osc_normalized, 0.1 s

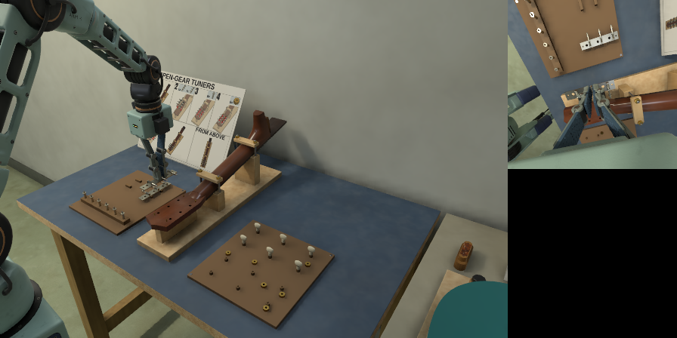R 506 220 137, 1 1 -100, 100 8 1, 5. Base. Camera -5 -602 672, 64 59 -50, 67 -74 -2

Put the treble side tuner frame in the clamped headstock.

[-0.025, -0.137, 0.027, 0.000, 0.000, 0.000, 0.99, 0.000, 0.000, 0.000]
